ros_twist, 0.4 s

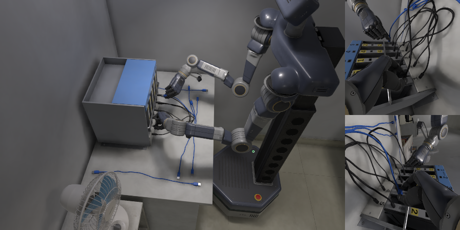R 555 -92 148, 71 7 -70, -4 100 5, 2, tips 14 35 124, 16 59 126, 7 44 67, -10 42 59, -22 41 54. L 588 114 121, 68 -2 -73, 1 100 -2, 0, tips 15 -38 124, 18 -59 125, 7 -45 63, -10 -43 56, -22 -42 51. Base. Camera 391 948 1234, 8 -63 -77, -99 -11 -2

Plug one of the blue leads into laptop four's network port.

right_twist: {linear: {x: 0.000, y: 0.000, z: 0.000}, angular: {x: 0.00, y: 0.00, z: 0.00}}
right_gripper: {position: 0.000}
right_thumb: {thumb_x: 0.000, thumb_y: 0.000, thumb_z: 0.000}
right_index: {index_x: 0.000, index_y: 0.000, index_z: 0.000}
right_middle: {middle_x: 0.000, middle_y: 0.000, middle_z: 0.000}
right_ring: {ring_x: 0.000, ring_y: 0.000, ring_z: 0.000}
right_little: {little_x: 0.000, little_y: 0.000, little_z: 0.000}
left_twist: {linear: {x: 0.013, y: -0.001, z: 0.001}, angular: {x: 0.00, y: -0.03, z: 0.00}}
left_gripper: {position: 0.000}
left_thumb: {thumb_x: 0.000, thumb_y: 0.000, thumb_z: 0.000}
left_index: {index_x: 0.000, index_y: 0.000, index_z: 0.000}
left_middle: {middle_x: 0.000, middle_y: 0.000, middle_z: 0.000}
left_ring: {ring_x: 0.000, ring_y: 0.000, ring_z: 0.000}
left_little: {little_x: 0.000, little_y: 0.000, little_z: 0.000}
cmd_vel: {linear: {x: 0.000, y: 0.000}, angular: {z: 0.000}}
